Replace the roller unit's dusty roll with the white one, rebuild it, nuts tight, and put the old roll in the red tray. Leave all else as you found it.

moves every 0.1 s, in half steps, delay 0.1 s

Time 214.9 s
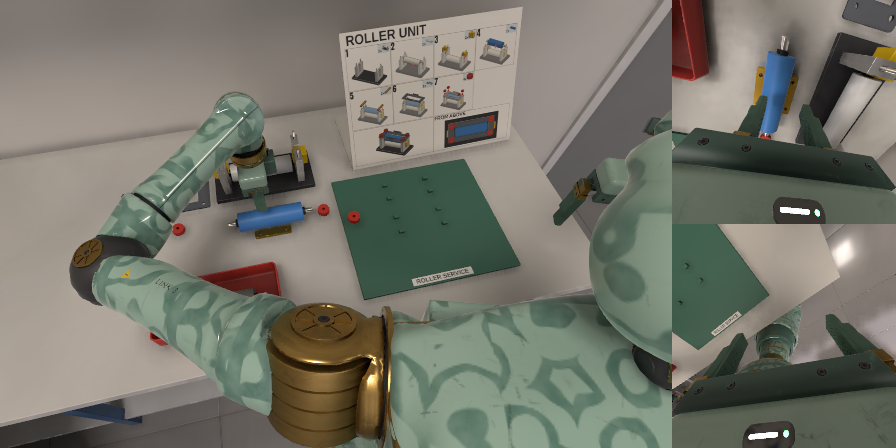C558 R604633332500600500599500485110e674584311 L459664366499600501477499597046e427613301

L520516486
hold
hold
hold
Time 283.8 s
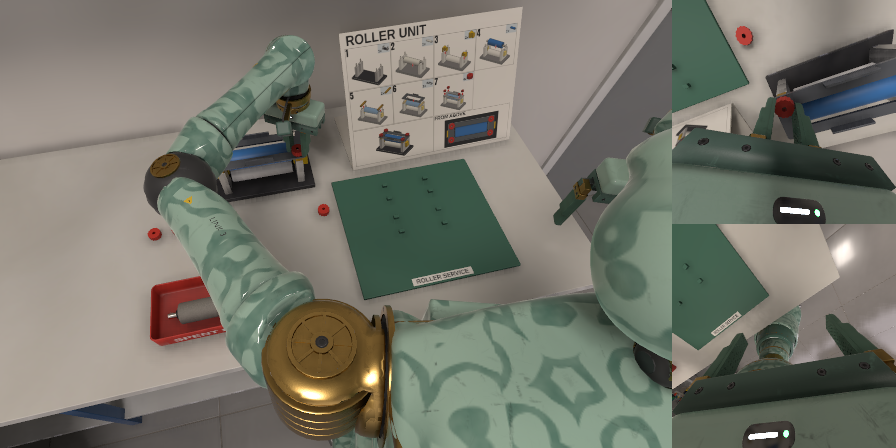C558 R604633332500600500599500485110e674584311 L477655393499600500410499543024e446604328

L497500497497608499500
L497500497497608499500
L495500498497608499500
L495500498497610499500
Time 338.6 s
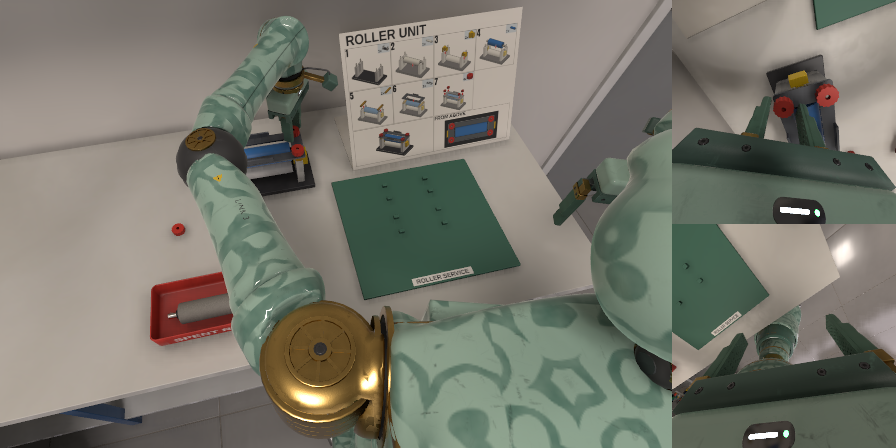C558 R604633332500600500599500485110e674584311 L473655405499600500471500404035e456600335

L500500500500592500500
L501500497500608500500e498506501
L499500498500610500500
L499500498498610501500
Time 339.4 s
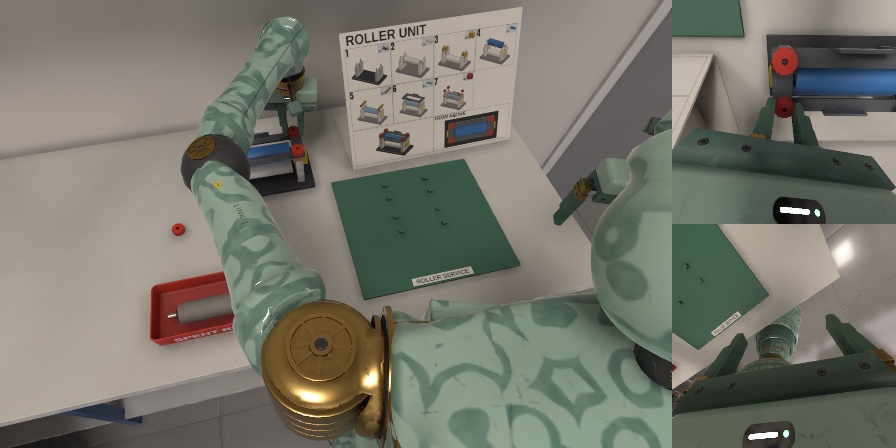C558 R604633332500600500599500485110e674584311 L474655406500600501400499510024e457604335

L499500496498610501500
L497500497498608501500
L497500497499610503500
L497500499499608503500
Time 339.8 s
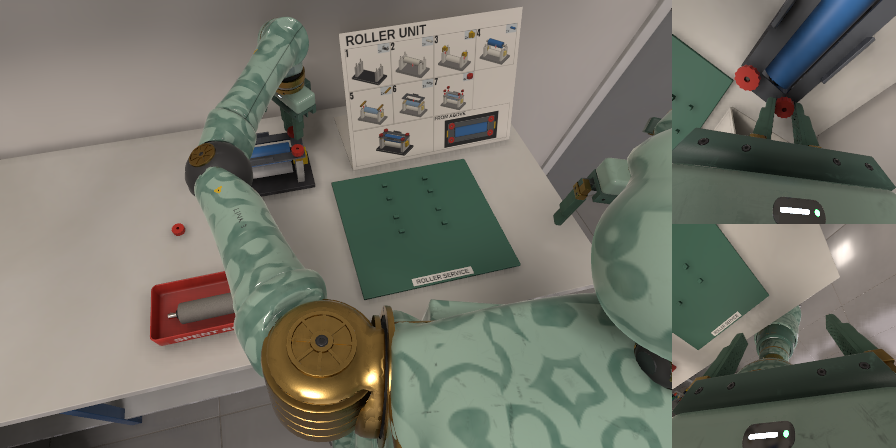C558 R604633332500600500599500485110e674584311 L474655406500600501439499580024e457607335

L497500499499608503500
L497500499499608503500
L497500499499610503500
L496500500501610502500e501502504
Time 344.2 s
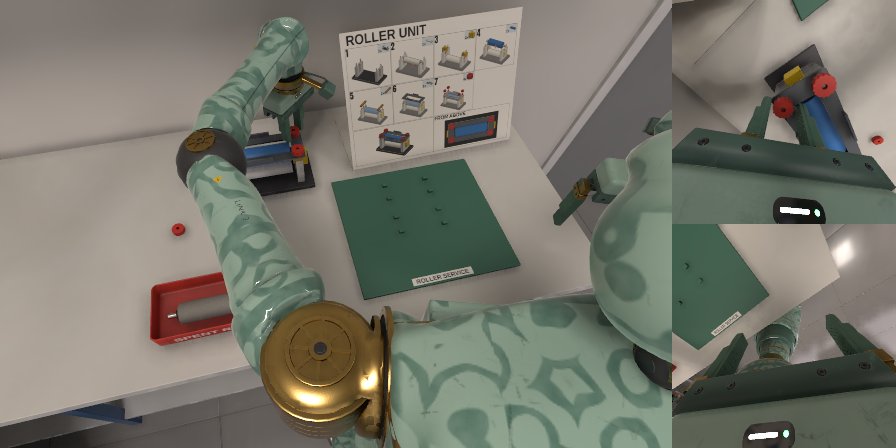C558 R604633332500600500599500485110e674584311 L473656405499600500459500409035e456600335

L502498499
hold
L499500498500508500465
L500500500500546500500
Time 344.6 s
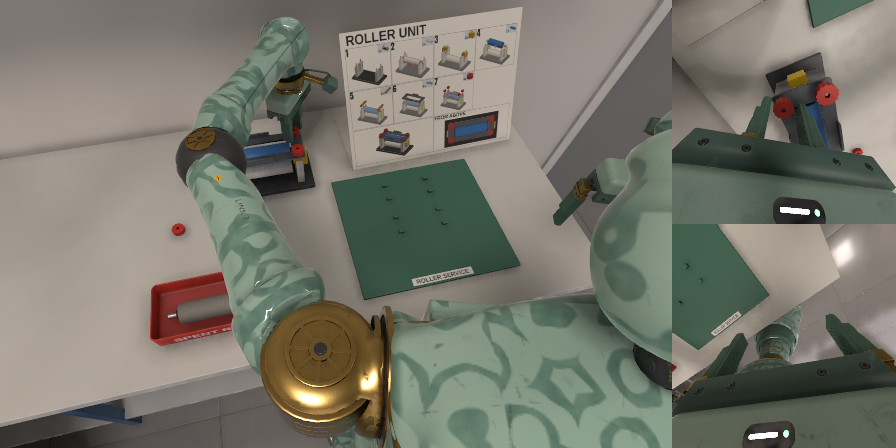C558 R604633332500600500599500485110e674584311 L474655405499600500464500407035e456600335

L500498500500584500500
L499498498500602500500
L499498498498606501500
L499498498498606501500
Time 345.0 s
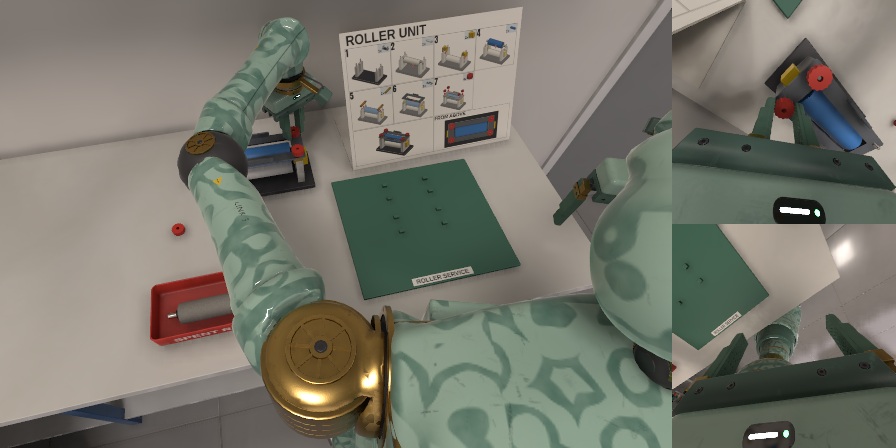C558 R604633332500600500599500485110e674584311 L474656406499600501422500438025e456602335

L499498498500604500500
L499498498500606500500
L499498498498604501500e502502499
L499498498498606501500
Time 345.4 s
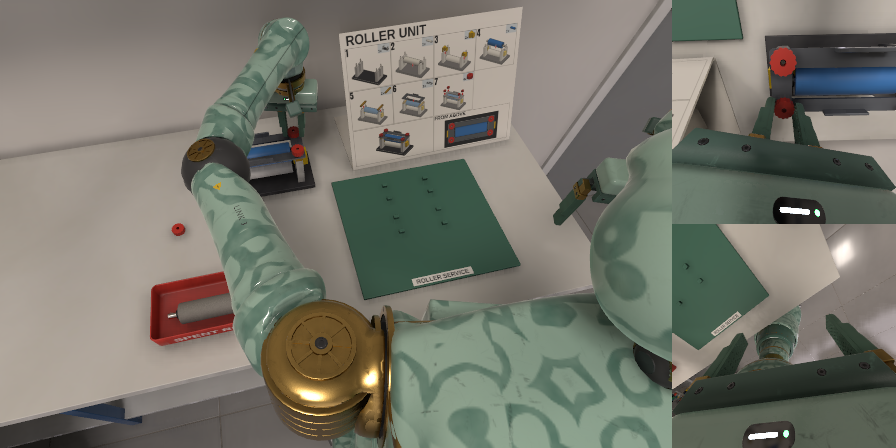C558 R604633332500600500599500485110e674584311 L474656406499600501401499512025e456605335

L497498499498604501500
L497498499500604500500
L497498499500604500500
L497498499500604500500
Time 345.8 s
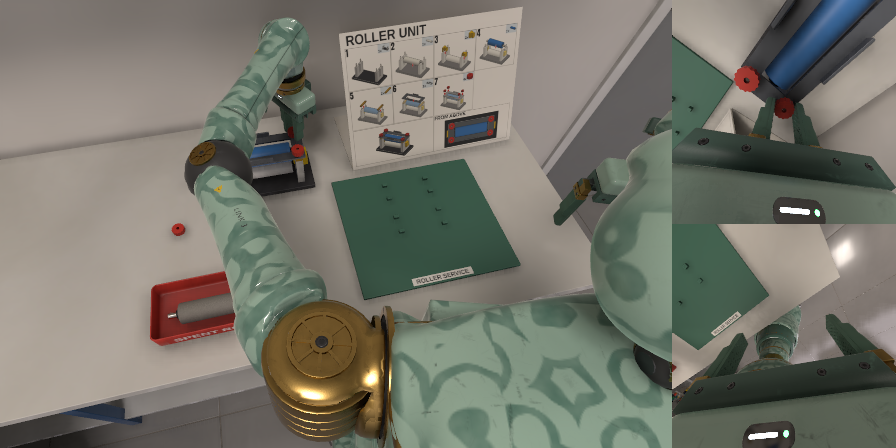C558 R604633332500600500599500485110e674584311 L474656406500600501439499580025e457606335

L497498499498604501500
L497498499498604501500
L497498499500606500500
L497500499501606502500
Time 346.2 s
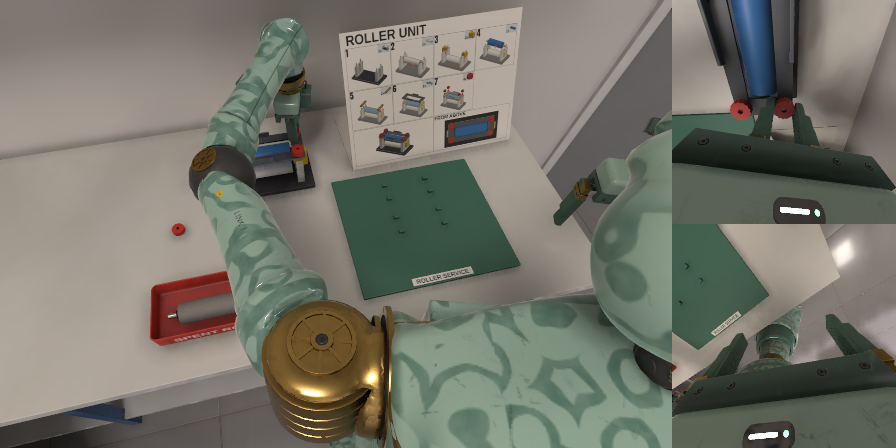C558 R604633332500600500599500485110e674584311 L474656405500600501514499599025e458609335

L497500499501600502500
L499498498500492500500
hold
hold
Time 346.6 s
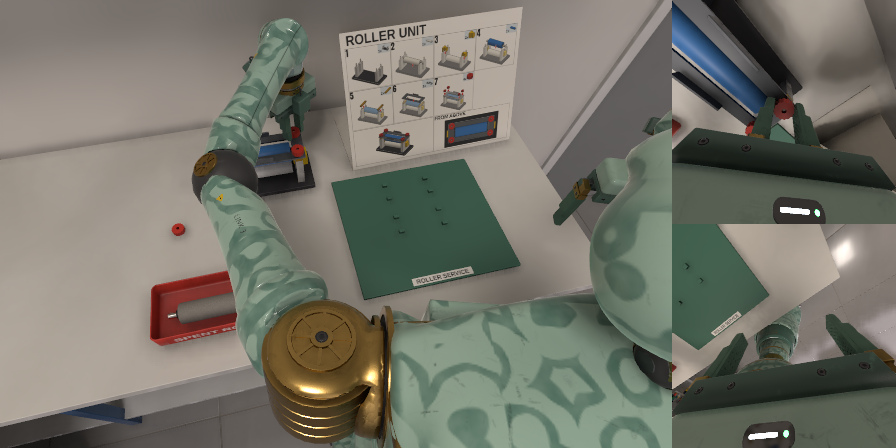C558 R604633332500600500599500485110e674584311 L474656405500600501556499583026e458610335

hold
hold
L499500498500520500500
L499500498500538500500
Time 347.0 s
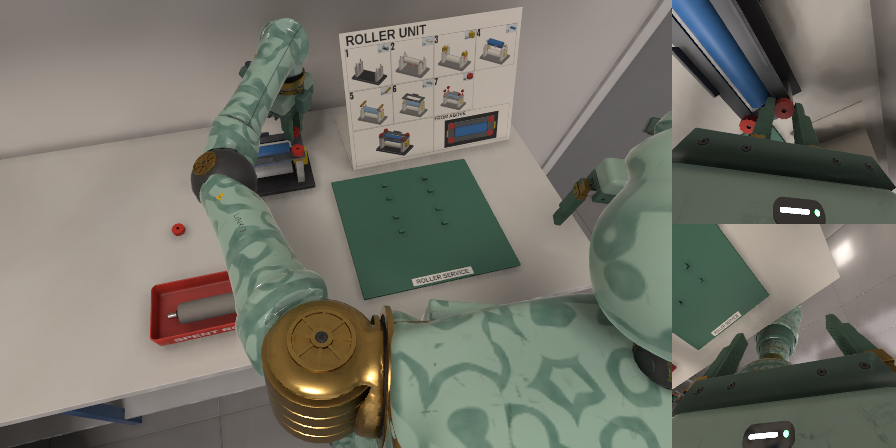C558 R604633332500600500599500485110e674584311 L474656405500600501549499587025e458610335

L499500498500530500500
L501500497500514500500
hold
hold
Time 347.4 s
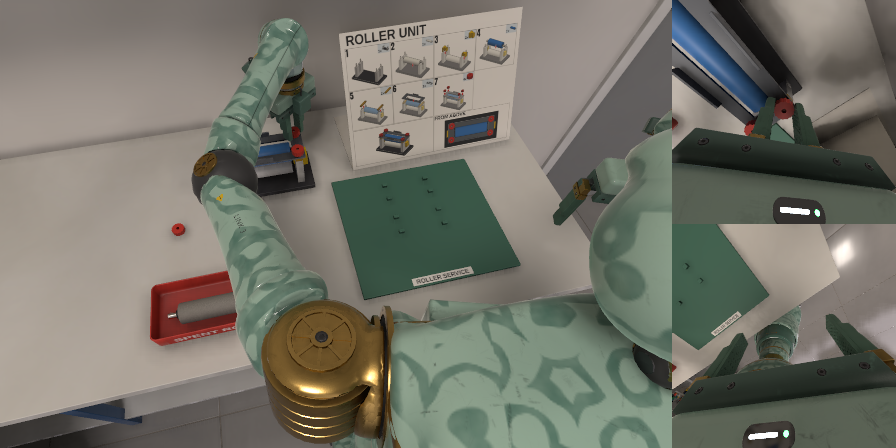C558 R604633332500600500599500485110e674584311 L474656405500600501562499578025e458611335

L501498497500502500512
hold
hold
hold
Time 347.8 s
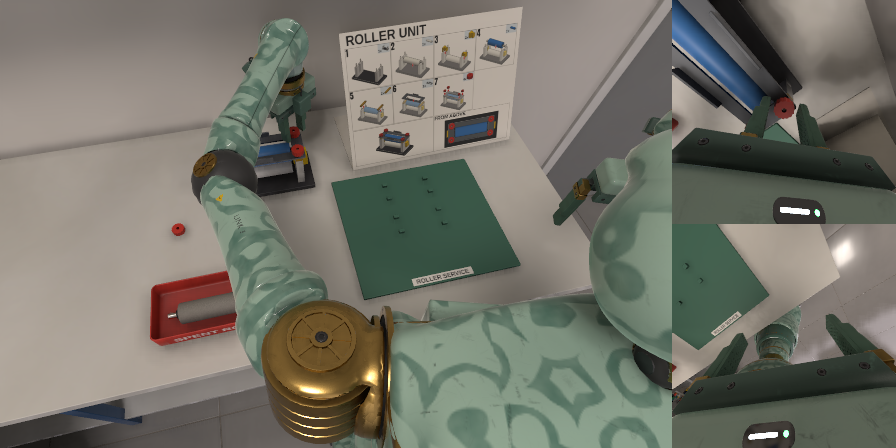C558 R604633332500600500599500485110e674584311 L474656405500600501563499578037e458611335

L500492500
L500476500
L495458491
L484446480
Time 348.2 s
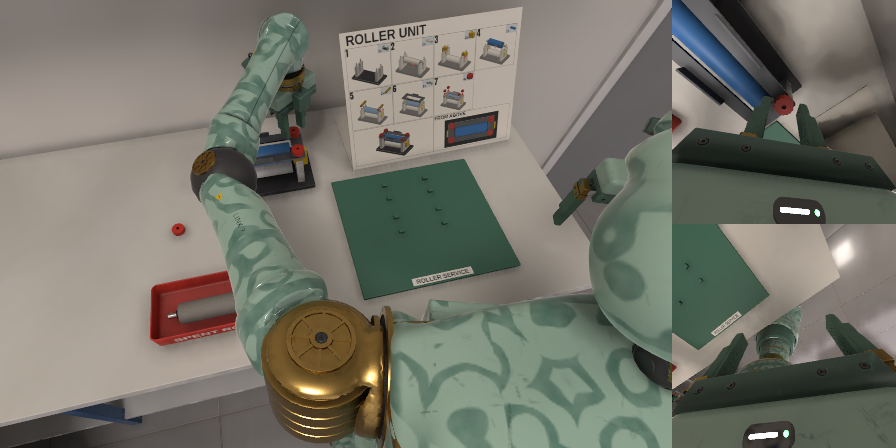C558 R604633332500600500599500485110e674584311 L474652405500600501563499577037e458609335

L465456458499488498500
L443478430497468499500
L426502408498456501500
L418514403498454501500
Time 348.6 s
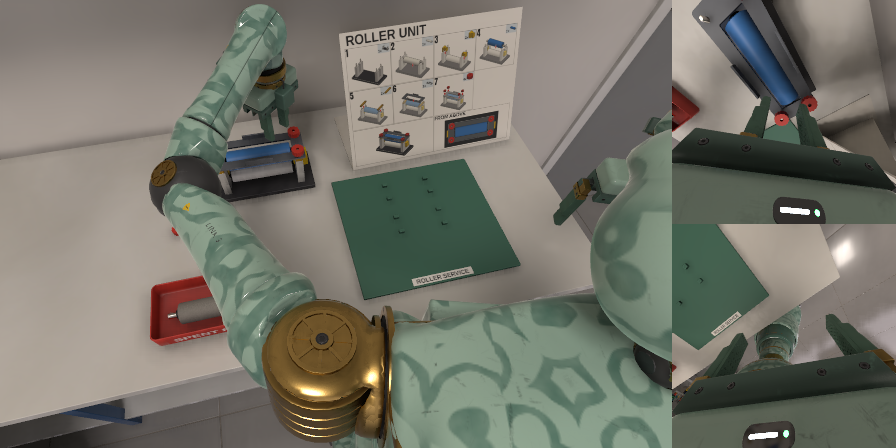C558 R604633332500600500599500485110e674584311 L464645394500600501551499586037e447606328

L414520404497456499500
L408526411497458497500
L403532421497458499500
L399538427497458499500
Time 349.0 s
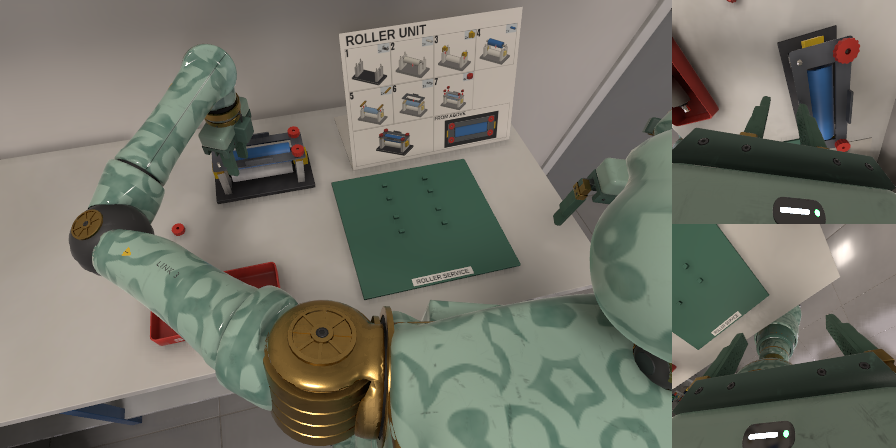C558 R604633332500600500599500485110e674584311 L445650375500600501521499598037e429605308

L400538435499460498500
L399540444500460500500
L407542454498464501500
L421542462498468501500
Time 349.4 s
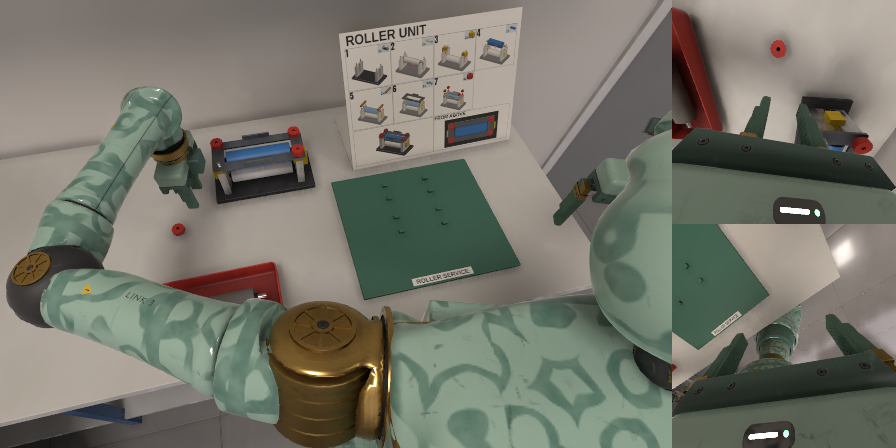C558 R604633331500600500599500485110e674584311 L424659362500600500490500600037e421602291

L442544471500476500500
L462546478
L478542487
L492534495
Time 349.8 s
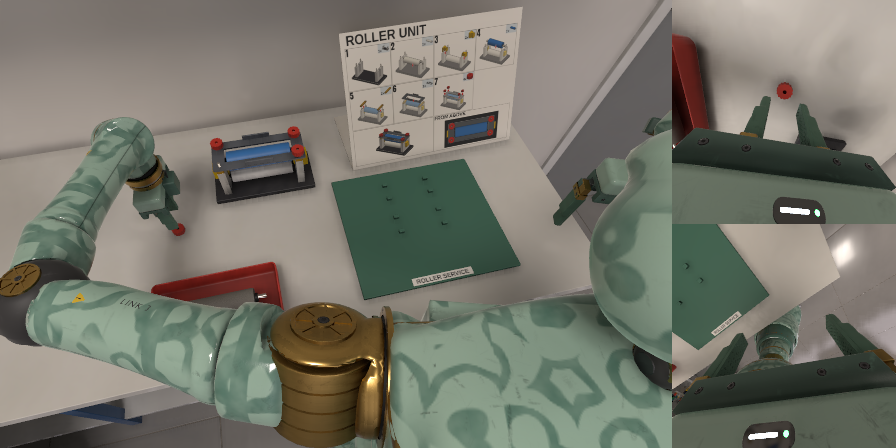C558 R604633331500600500599500485110e674584311 L412669356501600500477500597037e419601286

L500524500
hold
hold
L501498497
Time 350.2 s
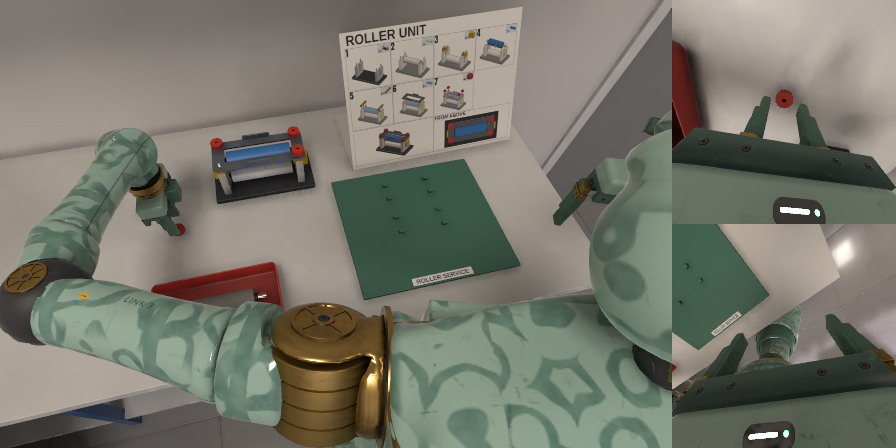C558 R604633332500600500599500485110e674584311 L412673356500600500477500597037e419602286

hold
hold
hold
L500510500
L500520500
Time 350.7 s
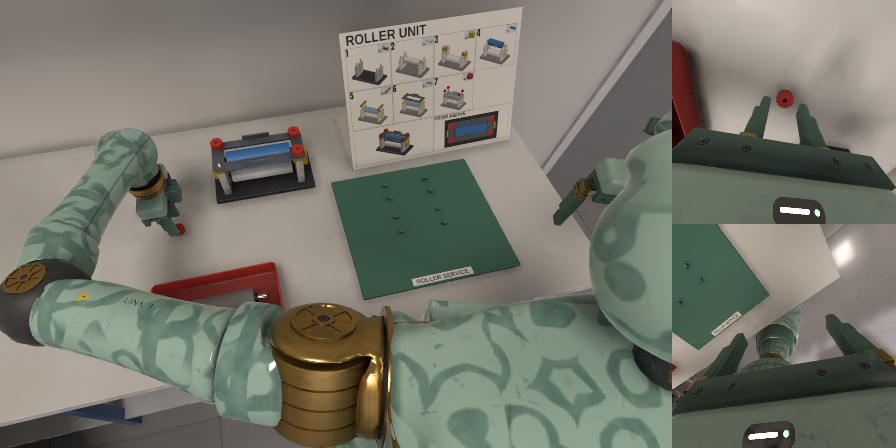C558 R604633332500600500599500485110e674584311 L412673356500600500477500597037e419602286

L500524500
L500522500
L501520497
L501514497
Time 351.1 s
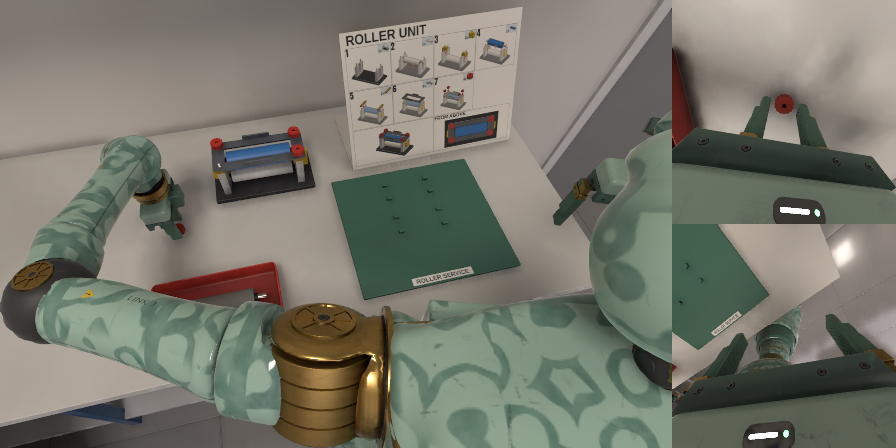C558 R604633332500600500599500485110e674584311 L412678356500600500477500597037e420604287

L500506500
L500502500
hold
hold
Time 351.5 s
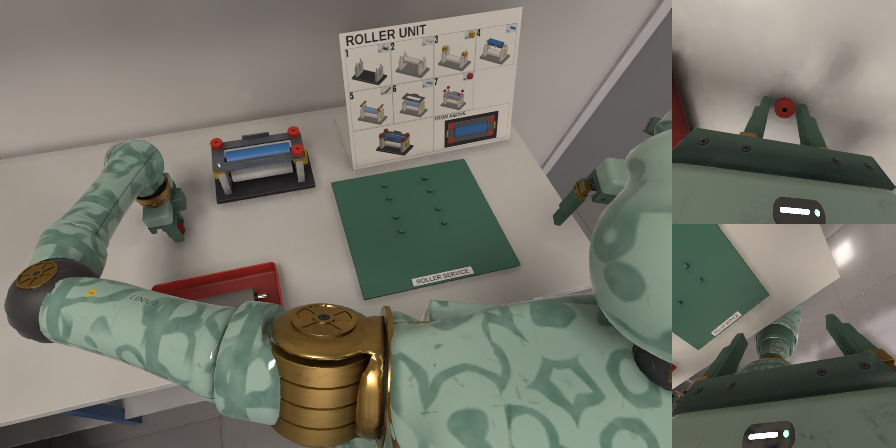C558 R604633332500600500599500485110e674584311 L412680356500600500477500597037e420604287

L500498500500498500463
hold
hold
hold
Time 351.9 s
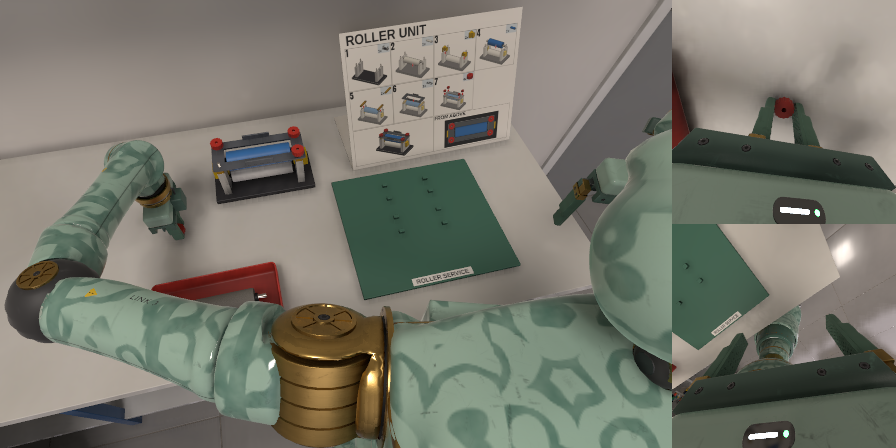C558 R604633332500600500599500485110e674584311 L412680356500600500476500597025e420604288

L499496498
L500482500
L503464503
L512450510500492500500
L521446520500478500500
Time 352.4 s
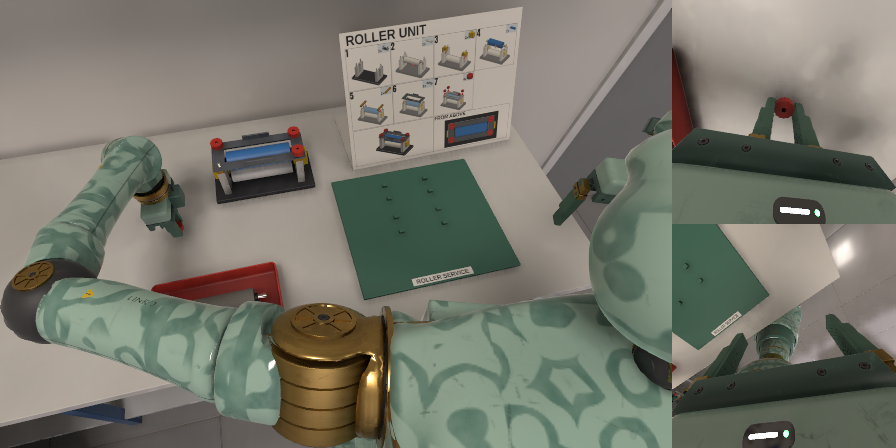C558 R604633332500600500599500485110e674584311 L412676357500600500476500597025e420603287

L519458523498446501500
L516472520498416501500
L515476518500402500500
L521474520500398500500
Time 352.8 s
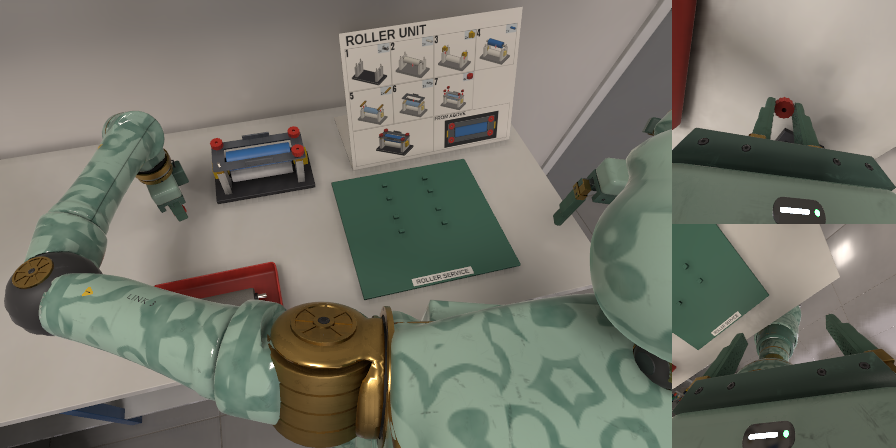C558 R604633332500600500599500485110e674584311 L416667361500600500441500581025e420603289

L525470525498394501500e507494525
L525470527498394501500e509496529
L527468530501394502500
L526468529501394502500
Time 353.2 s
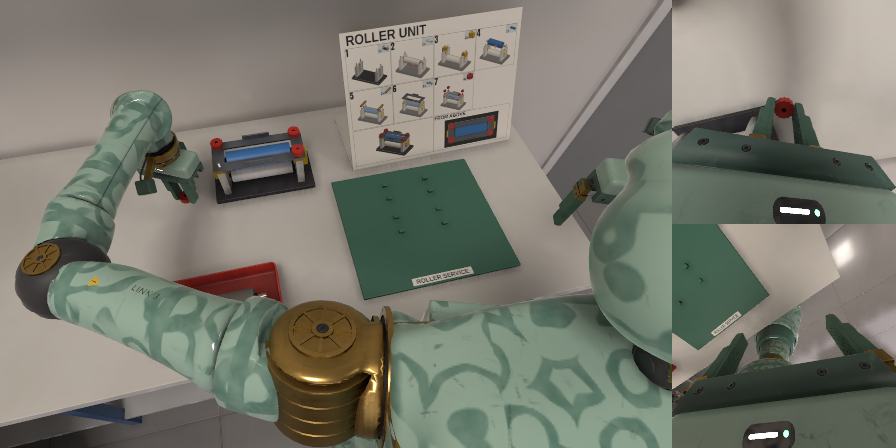C558 R604633332500600500599500485110e674584311 L421661366500600500401500516025e422602294

L529466530500394500500
L529468530500392500500
L526470529500392500500
L523472527500396500500
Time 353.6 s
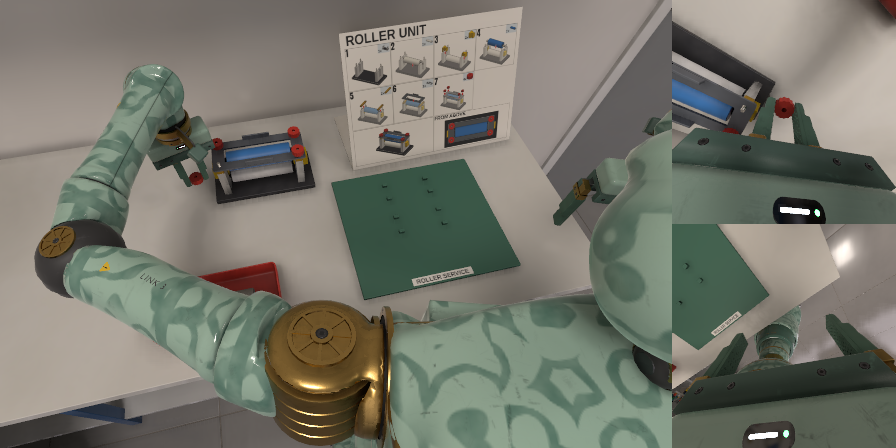C558 R604633332500600500599500485110e674584311 L427654373500600500420500440025e424602300

L521476522500400500500
L518480519500400500500
L514486514500410500500
L511490511500424500500
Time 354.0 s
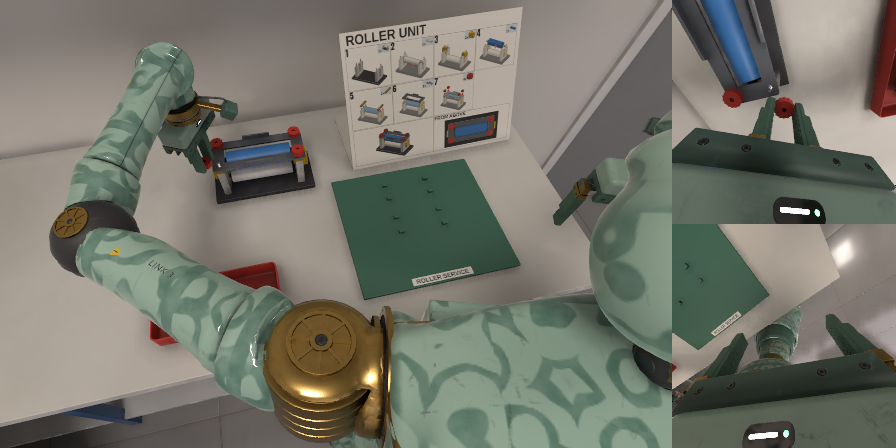C558 R604633332500600500599500485110e674584311 L431649378501600500484500401025e427600306

L515492516501448502500
L521496520501470502500
L516510515500486500500
L507520508
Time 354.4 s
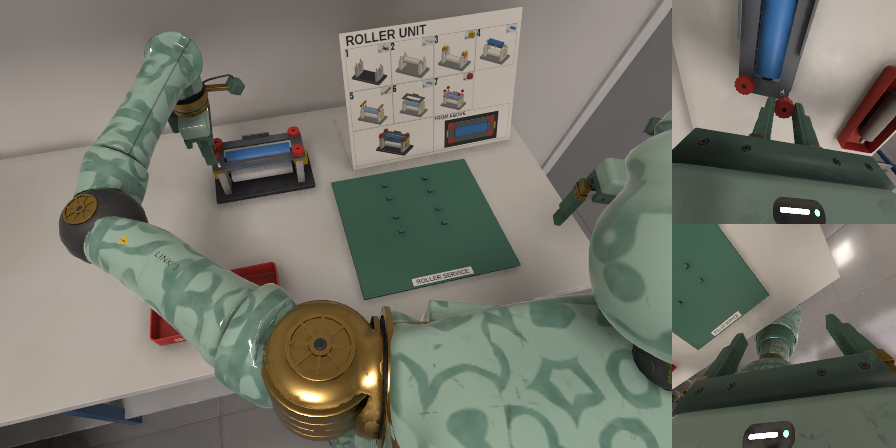C558 R604633332500600500599500485110e674584311 L435648381500600500526500403025e429599310

L501514502
L499504498
hold
hold
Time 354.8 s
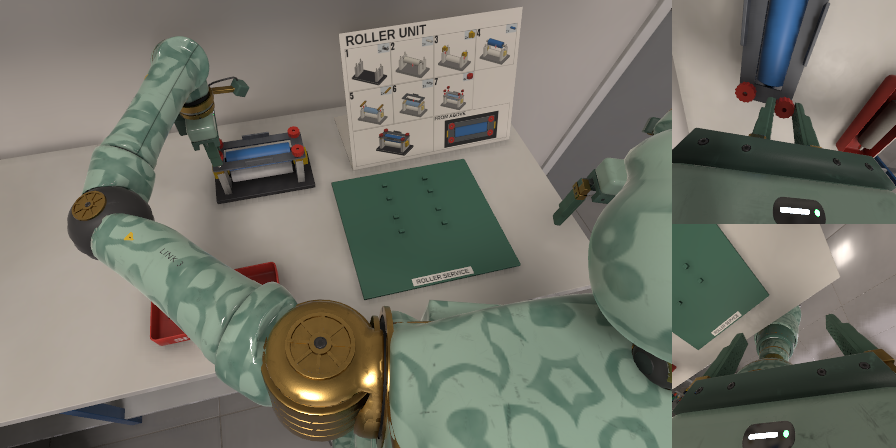C558 R604633332500600500599500485110e674584311 L436651383500600500528500404025e430601311

hold
L500498500500498500500
hold
hold
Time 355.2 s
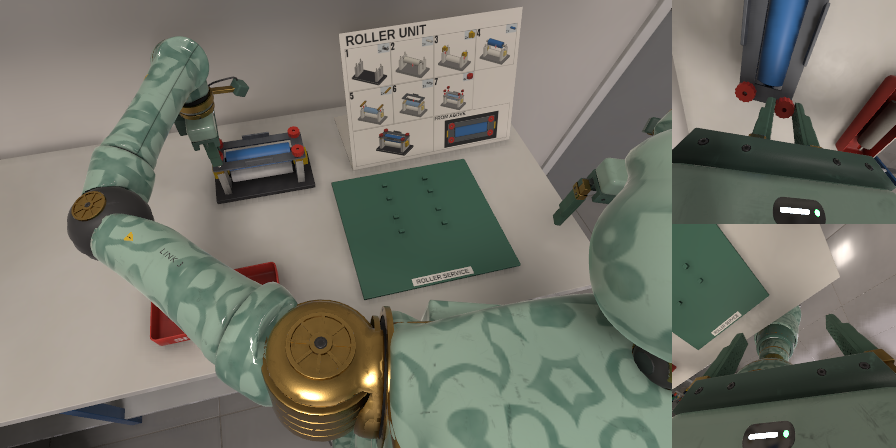C558 R604633332500600500599500485110e674584311 L436650383500600500529500404025e430601311

hold
L499502498
L499504496
L499506496
L499508498
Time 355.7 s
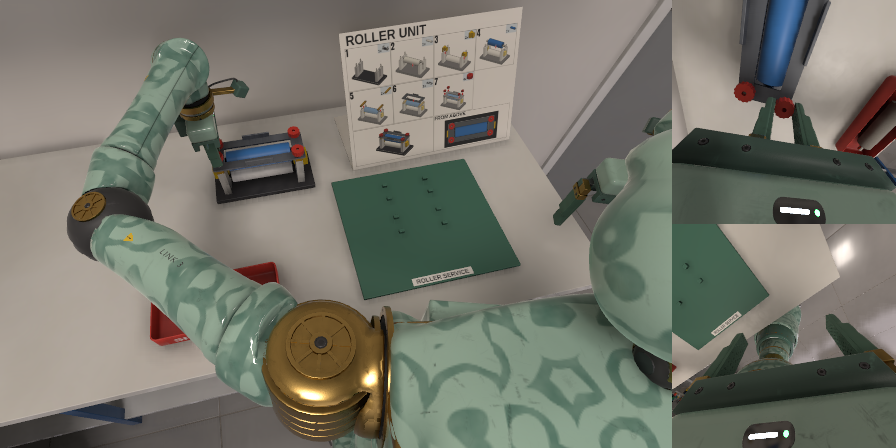C558 R604633332500600500599500485110e674584311 L436651382500600500529500404025e430601310

L500510500
L500512500
L499510498
L499510498
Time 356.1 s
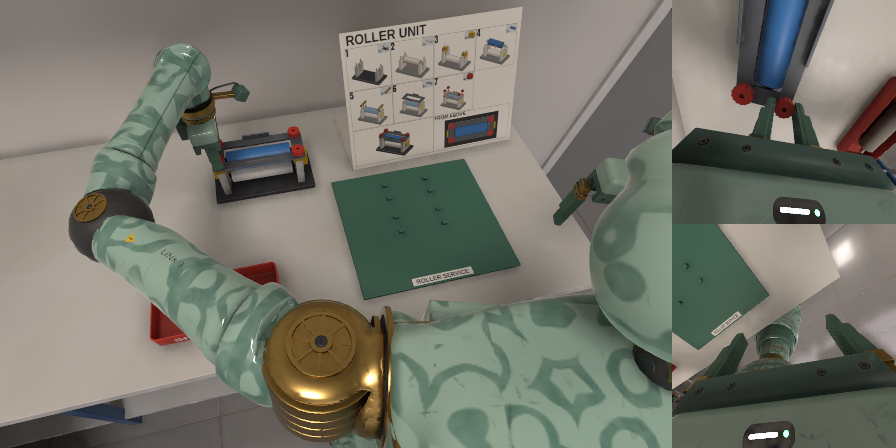C558 R604633332500600500599500485110e674584311 L435654382500600500529500404025e430601310

L500506500
L500502500
hold
hold
L500502500502544499500
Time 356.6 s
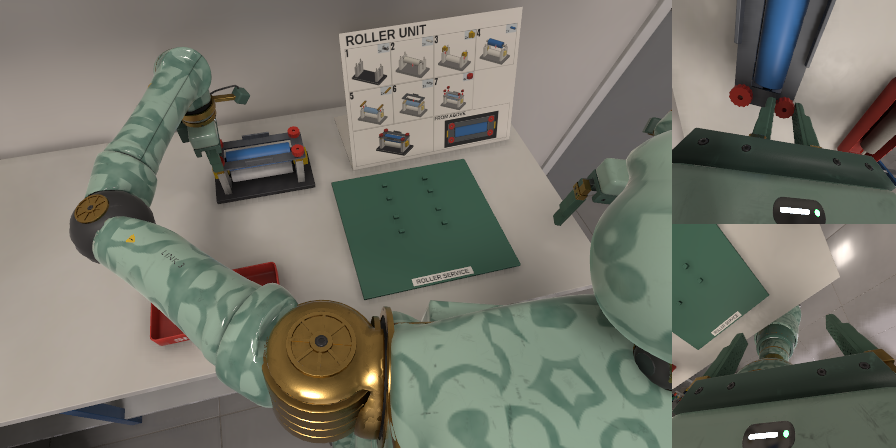C558 R604633331500600500599500485110e674584311 L435655382500600500529500404025e430602310

L499502498502588499500
L499502498500602500500
L499502498500604500500
L499502498500604500500
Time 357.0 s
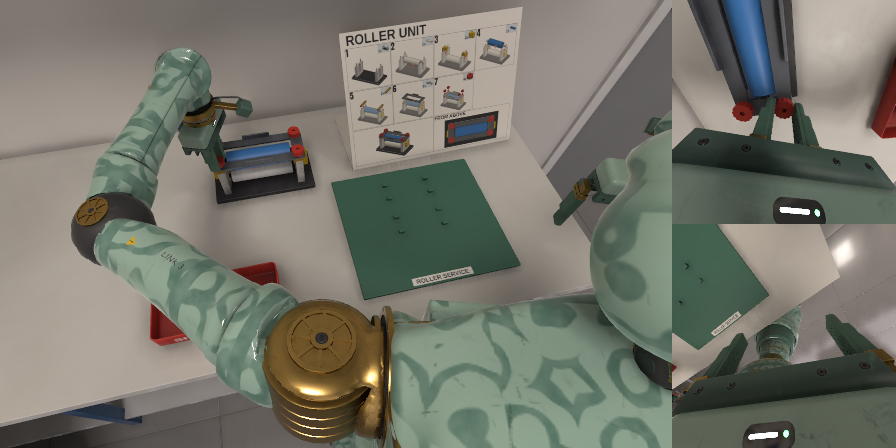C558 R604633332500600500599500485110e674584311 L435655382501600500469501405024e430604310

L499502498500604500500
L499502498502604499500e499502498
L499502498502604499500
L499502498502604499500
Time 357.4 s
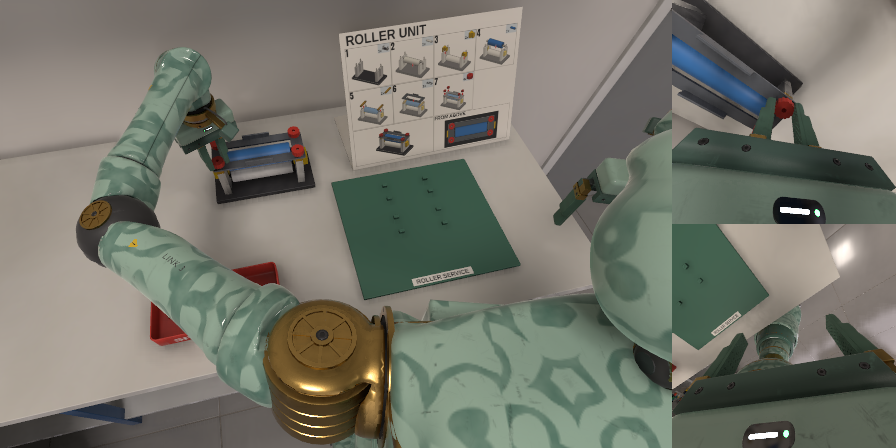C558 R604633332500600500599500485110e674584311 L435655382500600500416501446024e430604310

L499502498500604500500
L499502498500606500500
L499502498500604500500
L499502498500606500500
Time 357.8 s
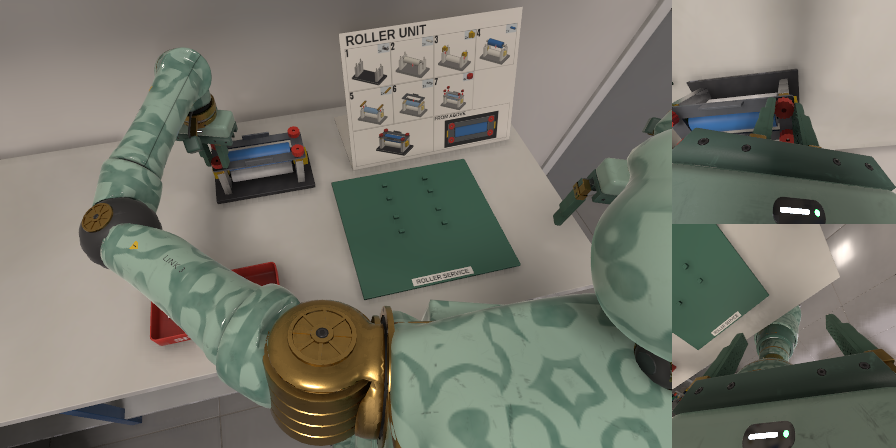C558 R604633332500600500599500485110e674584311 L435655382500600500402500521024e430606310

L499502498502606499500
L499502498502604499500
L499502498500604500500
L499502498500604500500
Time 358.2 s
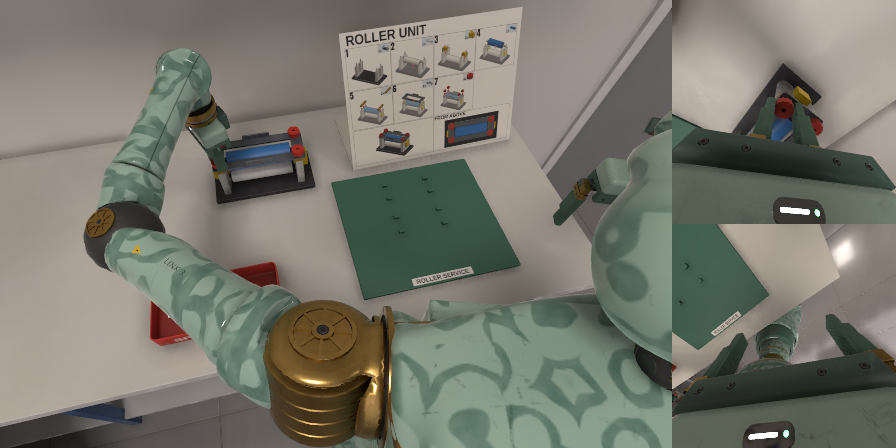C558 R604633332500600500599500485110e674584311 L435655382500600501446499584024e431608310

L499502498500606500500
L499502498500604500500
L499502498500604500500
L499502498500604500500
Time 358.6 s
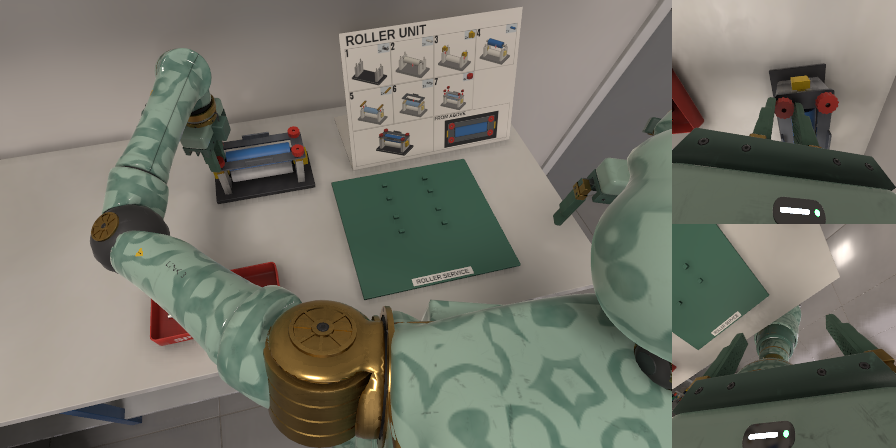C558 R604633332500600500599500485110e674584311 L435655382500600501521499598024e431610310

L499502498500604500500
L499502498502606499500
L499502498502606499500
L500502500502606499500
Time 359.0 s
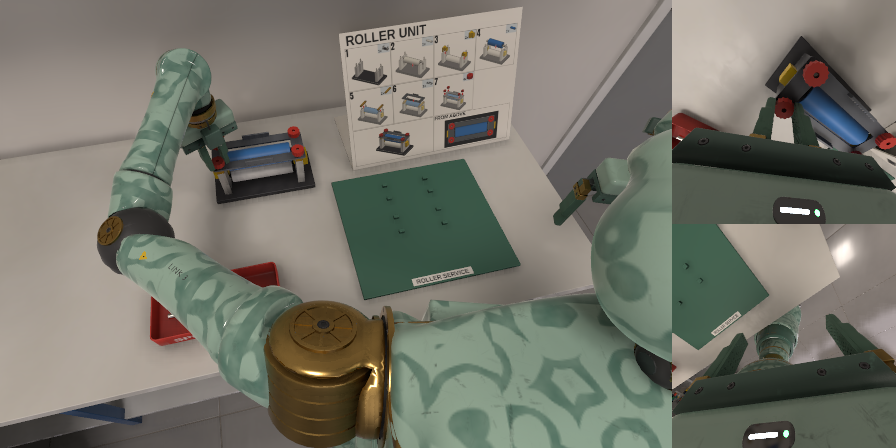C558 R604633332500600500599500485110e674584311 L435655382500600501584500555024e432613311

L502502499502604499500
L502502499502604499500
L502502499500602500500
L501502497500602500500
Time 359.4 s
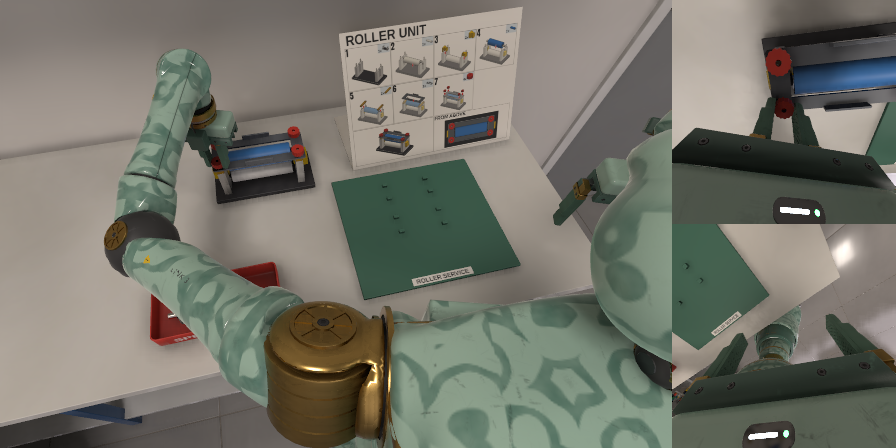C558 R604633332500600500599500485110e674584311 L435655382500600501598500480024e433615311

L502502499499596498500
L502502499499564498500e512522504
hold
hold
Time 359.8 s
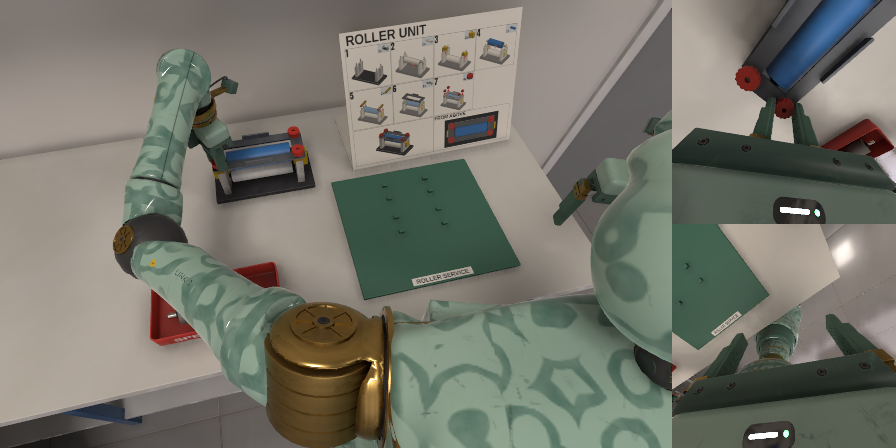C558 R604633332500600500599500485110e674584311 L435655382500600500566500425024e435618312

hold
L502502499499452498511
L502502499499404498500
L499500498500384500500
